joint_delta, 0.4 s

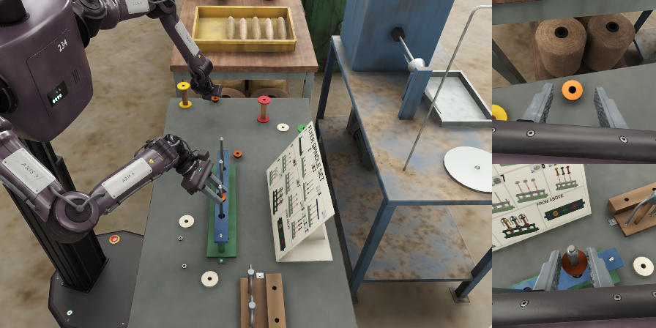R joints 53 16 -89 92 -30 -74 -62, 519 49 197, 71 -1 -71, 0 -100 0, 33. L joints 55 72 -121 72 -33 -38 12, 266 701 64, -2 71 -71, 100 4 0, 52. Torso joints 872. Base. Camera 789 -678 1124, -18 67 -72, 96 27 2

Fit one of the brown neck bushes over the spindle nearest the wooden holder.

R528462364406604571525467 B500500500
